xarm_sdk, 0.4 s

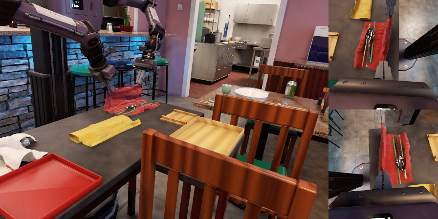R 272 26 101, 0 52 -85, 100 0 0, 2. L 279 220 103, 1 -52 -86, -100 -1 0, 2. Base. Camera 987 -743 379, -47 82 -33, 85 52 8
right.set_servo_cartesian([271.6, 25.9, 101.3, -180.0, -31.4, 90.1])
right.set_gripper_position(14)
left.set_servo_cartesian([279.1, 220.5, 102.8, -179.8, -31.2, -89.6])
left.set_gripper_position(13)
base.move(0.0, 0.0, 0.0)

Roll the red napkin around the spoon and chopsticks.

right.set_servo_cartesian([240.5, 25.9, 92.9, -179.8, -30.4, 90.0])
right.set_gripper_position(22)
left.set_servo_cartesian([248.3, 220.4, 94.3, -179.8, -30.3, -89.7])
left.set_gripper_position(21)
base.move(-0.2, -0.1, 0.0)
